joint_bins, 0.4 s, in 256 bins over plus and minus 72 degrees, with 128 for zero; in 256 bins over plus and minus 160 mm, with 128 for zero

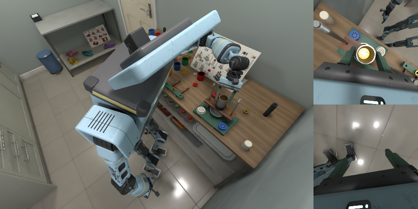R joints 19 23 -73 40 25 -20 51, 118 -300 393, 0 0 -100, -2 -100 0, 110. L joints 103 63 -87 112 -68 72 -53, 424 220 1028, -7 -49 -87, -99 15 0, 60. Torso joints 476. Base. Camera 324 -392 1716, -29 53 -80, 92 38 -8

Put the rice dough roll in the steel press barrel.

128 128 128 128 128 128 128 255 142 129 125 140 125 123 162 140 128 128 128 128
